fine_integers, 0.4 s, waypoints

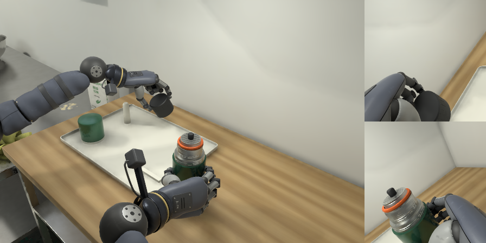R 510 19 104, 55 74 -39, 81 -58 5, 65, tips 21 9 125, 23 89 125, 5 88 125, -12 84 122, -28 84 109. L 639 339 107, 46 -7 -89, -85 27 -46, 37, tips 15 -12 124, 15 -83 125, 6 -45 63, -10 -43 56, -22 -42 51. Base. Camera 207 -353 533, 52 68 -52, 80 -60 2
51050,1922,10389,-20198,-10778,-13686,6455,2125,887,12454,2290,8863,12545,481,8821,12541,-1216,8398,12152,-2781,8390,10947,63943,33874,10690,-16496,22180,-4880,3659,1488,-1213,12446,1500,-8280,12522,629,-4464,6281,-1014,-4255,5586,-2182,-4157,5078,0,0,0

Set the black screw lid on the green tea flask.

51029,1908,9738,-20293,-10707,-13501,4973,2036,6089,10754,2120,5853,12143,468,7016,12233,-1180,7679,12114,-2781,8432,10947,64333,32761,13949,-15641,21086,-7387,2163,1603,-3828,12003,1699,-5685,12114,628,-4466,6271,-1032,-4273,5571,-2155,-4197,5033,-7,0,3
